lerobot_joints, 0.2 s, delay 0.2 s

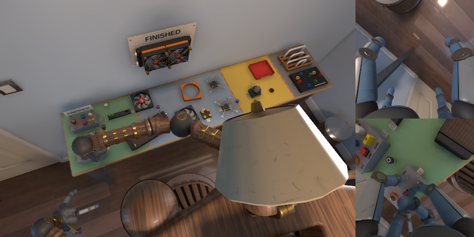R joints -39 71 -73 61 -128 94 88, 433 486 939, 21 4 -98, -97 -12 -22, 0, tips 0 -45 179, 7 -1 178, 0 -26 113, -8 -1 178. L joints -29 -44 79 106 57 -93 -40, 167 679 733, 18 -17 -97, -98 -6 -17, 195, tips 0 110 179, 110 0 179, 0 -110 179, -110 0 179. Torso joints 360. Base. Camera 75 211 2048, 37 -15 -92, -23 -97 7
{"right_j1.pos": -39.3, "right_j2.pos": 70.5, "right_j3.pos": -73.1, "right_j4.pos": 61.3, "right_j5.pos": -127.7, "right_j6.pos": 93.8, "right_j7.pos": 88.3, "right_grip.pos": 0, "right_thumb_x.pos": 0.0, "right_thumb_y.pos": -45.0, "right_thumb_z.pos": 179.1, "right_index_x.pos": 6.8, "right_index_y.pos": -1.2, "right_index_z.pos": 178.1, "right_middle_x.pos": 0.0, "right_middle_y.pos": -25.6, "right_middle_z.pos": 113.4, "right_ring_x.pos": -7.6, "right_ring_y.pos": -1.2, "right_ring_z.pos": 178.2, "left_j1.pos": -28.7, "left_j2.pos": -43.8, "left_j3.pos": 79.4, "left_j4.pos": 105.6, "left_j5.pos": 57.1, "left_j6.pos": -93.0, "left_j7.pos": -39.5, "left_grip.pos": 100, "left_thumb_x.pos": 0.0, "left_thumb_y.pos": 109.7, "left_thumb_z.pos": 178.8, "left_index_x.pos": 109.8, "left_index_y.pos": 0.0, "left_index_z.pos": 178.8, "left_middle_x.pos": 0.0, "left_middle_y.pos": -109.8, "left_middle_z.pos": 178.8, "left_ring_x.pos": -109.8, "left_ring_y.pos": 0.0, "left_ring_z.pos": 178.8, "t1.pos": 359.8, "forward.pos": 0.0, "left.pos": 0.0, "turn_left.pos": 0.0}

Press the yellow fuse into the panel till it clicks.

{"right_j1.pos": -39.6, "right_j2.pos": 71.4, "right_j3.pos": -73.0, "right_j4.pos": 61.2, "right_j5.pos": -127.0, "right_j6.pos": 94.7, "right_j7.pos": 88.4, "right_grip.pos": 0, "right_thumb_x.pos": 0.0, "right_thumb_y.pos": -45.0, "right_thumb_z.pos": 179.1, "right_index_x.pos": 13.6, "right_index_y.pos": 2.3, "right_index_z.pos": 180.7, "right_middle_x.pos": 0.0, "right_middle_y.pos": -25.7, "right_middle_z.pos": 113.1, "right_ring_x.pos": -14.9, "right_ring_y.pos": 2.5, "right_ring_z.pos": 181.3, "left_j1.pos": -28.5, "left_j2.pos": -43.8, "left_j3.pos": 79.4, "left_j4.pos": 106.0, "left_j5.pos": 57.2, "left_j6.pos": -93.2, "left_j7.pos": -39.4, "left_grip.pos": 100, "left_thumb_x.pos": 0.0, "left_thumb_y.pos": 109.7, "left_thumb_z.pos": 178.8, "left_index_x.pos": 109.8, "left_index_y.pos": 0.0, "left_index_z.pos": 178.8, "left_middle_x.pos": 0.0, "left_middle_y.pos": -109.8, "left_middle_z.pos": 178.8, "left_ring_x.pos": -109.8, "left_ring_y.pos": 0.0, "left_ring_z.pos": 178.8, "t1.pos": 358.8, "forward.pos": -0.1, "left.pos": 0.0, "turn_left.pos": 0.0}
